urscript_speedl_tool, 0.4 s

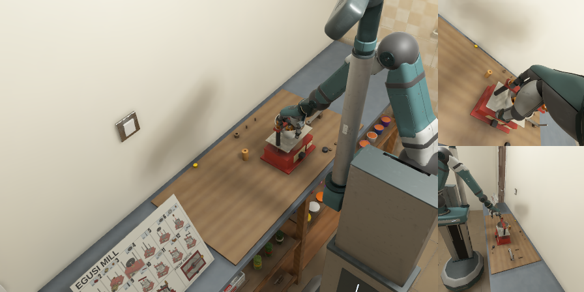R 173 1135 1183, 0 100 0, -66 0 75, 41, tips 16 8 124, 14 85 126, 6 43 74. Base. Camera 1378, -6 71 70, 100 8 0

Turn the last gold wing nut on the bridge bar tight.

speedl(in_tool([0.014, 0.000, 0.000, 0.01, 0.01, -0.03]), a=5)
rq_move(142)
set_thumb([0.000, 0.000, 0.000])
set_index([0.003, 0.001, -0.001])
set_middle([0.000, 0.000, 0.000])
set_base([0.000, 0.000, 0.000])
